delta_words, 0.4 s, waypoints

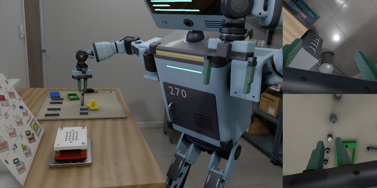R -340 413 1555, 1 100 0, -83 1 -55, 23. L 239 154 705, 0 100 0, 70 0 -72, 110. Base. Camera 491, 1 26 96, 100 -5 0

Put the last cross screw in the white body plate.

R left 3 down 1 away 12 ccw 4 L right 0 B500500500
